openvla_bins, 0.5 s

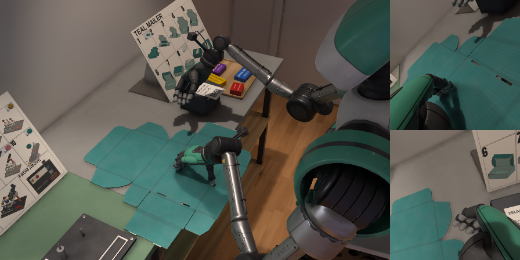R -39 -107 1322, -31 93 -21, -54 1 84, 65, tips 15 7 124, 21 87 125, 4 87 125, -12 88 122, -27 89 109. L 10 131 1212, -3 74 67, 73 47 -49, 96, tips 15 13 123, 21 -106 124, 4 -106 125, -13 -107 122, -28 -104 102. Base. Camera 1635, -1 -77 -64

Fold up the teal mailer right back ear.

103 121 128 76 152 155 173 128 128 128 128 128 128 128 128 128 128 128 128 128 128 128 130 127 126 155 94 167 255 128 128 128 128 128 128 128 127 128 128 128 128 128 128 128 128 128 128
